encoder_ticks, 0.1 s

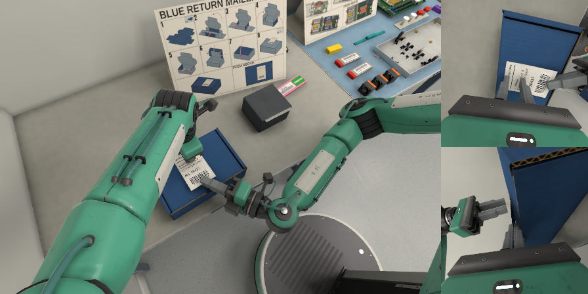R joints 40 4 -90 92 -44 -75 3, 547 163 88, 96 24 -12, -13 3 -99, 0. L joints 93 28 -115 88 94 -66 -48, 632 142 105, 0 0 -100, -96 28 0, 23. Torso joints 688. Base. Camera 392 295 690, 29 -35 -89, -75 -66 2
2500,2094,1019,3099,1548,1195,2088,0,3112,2365,737,3045,3121,1293,1503,23,688,0,0,2048

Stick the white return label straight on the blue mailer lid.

2499,2094,1019,3097,1549,1196,2089,1,3094,2361,735,3035,3109,1304,1503,23,687,0,0,2048
